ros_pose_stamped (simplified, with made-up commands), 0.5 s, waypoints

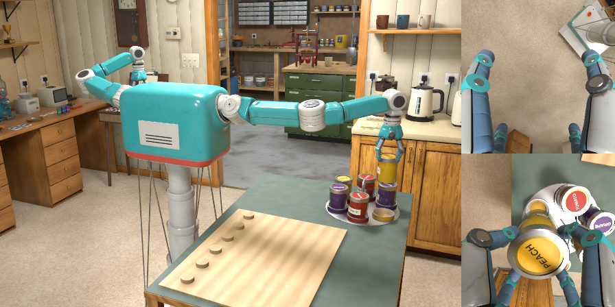R 110 -846 1092, 1 0 -100, 60 80 1, 64, tips 0 -38 122, 39 0 122, 0 39 122, -38 0 122. L 345 439 1196, 0 0 -100, 0 -100 0, 126, tips 0 73 123, 73 0 123, 0 -73 123, -73 0 123. Base. Camera -1505 -1009 1645, 84 42 -33, 44 -90 -3
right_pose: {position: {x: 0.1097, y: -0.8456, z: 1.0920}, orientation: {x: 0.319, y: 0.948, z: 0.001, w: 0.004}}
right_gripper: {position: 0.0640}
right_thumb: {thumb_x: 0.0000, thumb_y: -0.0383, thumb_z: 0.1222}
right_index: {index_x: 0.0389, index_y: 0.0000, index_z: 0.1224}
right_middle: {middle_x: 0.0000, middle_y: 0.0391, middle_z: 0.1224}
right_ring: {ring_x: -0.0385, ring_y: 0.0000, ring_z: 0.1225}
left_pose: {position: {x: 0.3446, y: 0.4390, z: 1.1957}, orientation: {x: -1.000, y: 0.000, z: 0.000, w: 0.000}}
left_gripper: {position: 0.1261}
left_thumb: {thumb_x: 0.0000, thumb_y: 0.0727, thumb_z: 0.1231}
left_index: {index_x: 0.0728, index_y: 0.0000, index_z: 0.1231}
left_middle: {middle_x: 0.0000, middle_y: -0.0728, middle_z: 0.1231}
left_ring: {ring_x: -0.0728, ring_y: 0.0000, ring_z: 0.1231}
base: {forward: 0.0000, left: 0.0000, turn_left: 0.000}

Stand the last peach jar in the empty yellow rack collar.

right_pose: {position: {x: 0.1125, y: -0.8446, z: 1.0072}, orientation: {x: 0.319, y: 0.948, z: 0.002, w: -0.001}}
right_gripper: {position: 0.0492}
right_thumb: {thumb_x: 0.0000, thumb_y: -0.0099, thumb_z: 0.1115}
right_index: {index_x: -0.0009, index_y: 0.0000, index_z: 0.1051}
right_middle: {middle_x: 0.0000, middle_y: -0.0010, middle_z: 0.1043}
right_ring: {ring_x: 0.0010, ring_y: 0.0000, ring_z: 0.1045}
left_pose: {position: {x: 0.3454, y: 0.4395, z: 1.1946}, orientation: {x: -1.000, y: 0.000, z: 0.000, w: 0.000}}
base: {forward: -0.0001, left: 0.0000, turn_left: 0.000}
